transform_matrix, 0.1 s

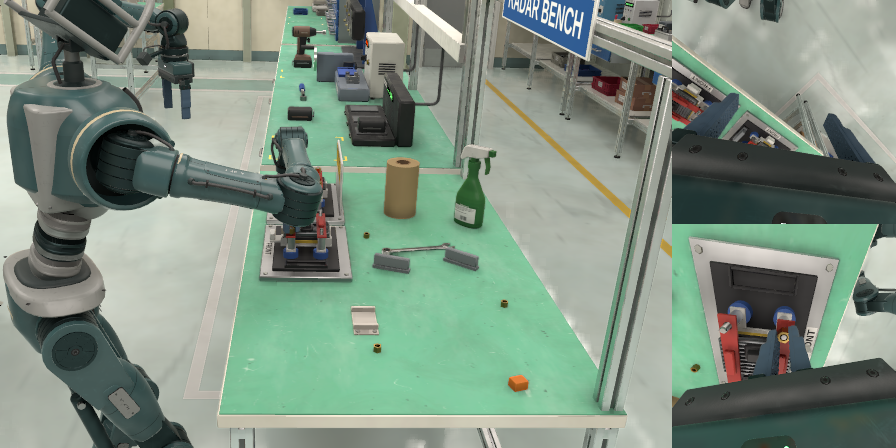R 462 -91 947, 1 0 -100, -98 17 -1, 13. L 328 256 1162, 0 0 -100, 0 100 0, 110. Base. Camera -307 -1458 1619, 50 77 -39, 84 -54 3
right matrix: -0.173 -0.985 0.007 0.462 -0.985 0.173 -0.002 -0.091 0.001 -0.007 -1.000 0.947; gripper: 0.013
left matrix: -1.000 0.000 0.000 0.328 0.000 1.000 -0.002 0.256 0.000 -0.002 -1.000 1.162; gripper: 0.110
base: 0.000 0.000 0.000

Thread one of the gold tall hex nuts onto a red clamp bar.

right matrix: -0.165 -0.986 0.007 0.462 -0.986 0.165 -0.002 -0.092 0.001 -0.007 -1.000 0.946; gripper: 0.029
left matrix: -1.000 0.000 0.000 0.328 0.000 1.000 -0.001 0.256 0.000 -0.001 -1.000 1.162
